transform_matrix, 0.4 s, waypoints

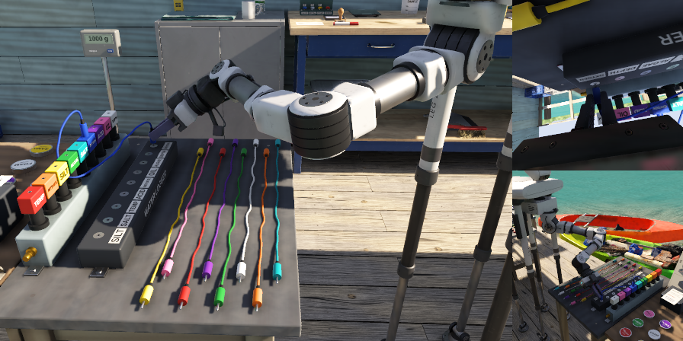R 804 -303 75, 75 -27 -60, 34 94 0, 13. Base. Camera 862 700 479, -26 -85 -46, -95 30 -1
matrix: -0.566 0.335 0.753 0.804 0.202 0.942 -0.268 -0.303 -0.799 0.000 -0.601 0.075; gripper: 0.013
base: 0.000 0.000 0.000

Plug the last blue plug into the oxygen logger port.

matrix: -0.571 0.331 0.752 0.806 0.205 0.944 -0.260 -0.302 -0.795 0.006 -0.606 0.067; gripper: 0.007
